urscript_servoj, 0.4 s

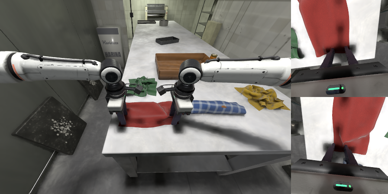R joints 100 37 -103 110 95 -80 -19, 418 -137 15, 0 0 -100, 100 1 0, 40. L joints 102 31 -106 107 97 -78 -16, 423 106 14, 0 0 -100, -100 -1 0, 44. Torso joints 397. Base. Head 0 45. Camera 151 0 429, 71 0 -71, 0 -100 0
servoj([1.7425, 0.6439, -1.8036, 1.9212, 1.6545, -1.4048, -0.3257]) # right
rq_move(176) # right
servoj([1.7811, 0.5356, -1.8509, 1.8642, 1.6929, -1.3554, -0.2735]) # left
rq_move(167) # left
set_torso([0.397])
set_base([0.000, 0.000, 0.0000])
set_head([-0.0010, 0.7835])

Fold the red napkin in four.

servoj([1.7609, 0.6456, -1.7866, 1.9210, 1.6825, -1.4311, -0.3290]) # right
servoj([1.8015, 0.5445, -1.8321, 1.8672, 1.7212, -1.3818, -0.2822]) # left
rq_move(166) # left
set_base([0.000, 0.000, 0.0002])
set_head([-0.0034, 0.7833])
